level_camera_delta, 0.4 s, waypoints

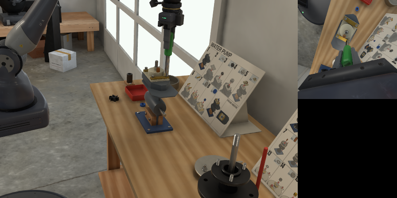R 87 356 1204, -1 100 -1, 45 1 89, 25. Base. Camera 700, 2 43 90, 100 -4 0

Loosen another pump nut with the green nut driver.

R499492500501470501475 B500500500
